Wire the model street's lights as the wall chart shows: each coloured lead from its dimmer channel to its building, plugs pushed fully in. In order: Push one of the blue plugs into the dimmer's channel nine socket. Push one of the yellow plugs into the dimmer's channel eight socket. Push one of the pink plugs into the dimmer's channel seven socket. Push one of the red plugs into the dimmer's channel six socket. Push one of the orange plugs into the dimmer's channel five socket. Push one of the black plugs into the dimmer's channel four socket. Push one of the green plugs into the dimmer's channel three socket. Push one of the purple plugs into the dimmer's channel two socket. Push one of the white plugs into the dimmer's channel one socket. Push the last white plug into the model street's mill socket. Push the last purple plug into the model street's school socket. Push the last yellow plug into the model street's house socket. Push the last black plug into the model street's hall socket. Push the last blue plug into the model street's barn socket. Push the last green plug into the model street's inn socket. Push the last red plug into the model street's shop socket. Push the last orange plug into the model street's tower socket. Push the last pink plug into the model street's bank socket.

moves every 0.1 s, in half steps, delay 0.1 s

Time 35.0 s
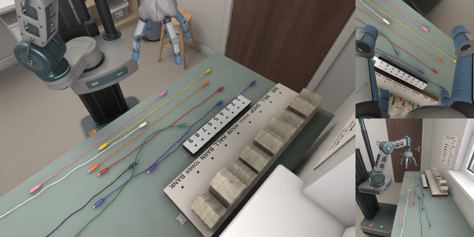C553 R489594397500600500585500553160t500407658i593500658m500593658r407500658e422537393

hold
R500494500
R500480500e500480500
R500464500e500464500
R500456500e500456500
R500458500e500460500
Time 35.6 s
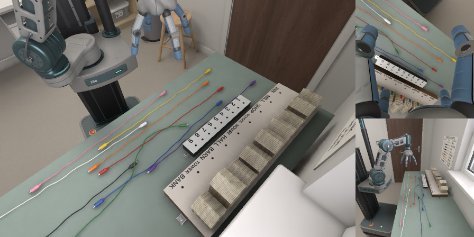C553 R489587397500600500585500553160t500407658i593500658m500593658r407500658e422531393

R500470500e502470501
hold
hold
hold
hold
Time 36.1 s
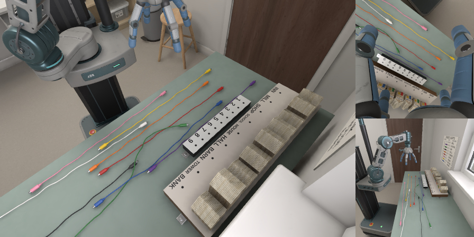C553 R489583397500600500585500553160t500407658i593500658m500593658r407500658e422527393

hold
B500500502
B502500512
B505500529
B507500546
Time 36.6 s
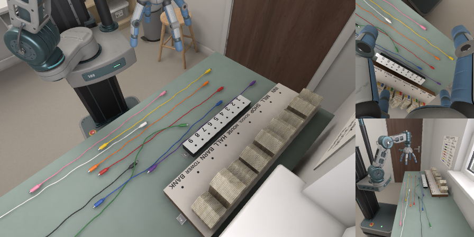C553 R491583400500600500583500556160t500407658i593500658m500593658r407500658e425527393

R502500501 B509500556
R500500503 B510501560
B509501557
B507500546
B505500530
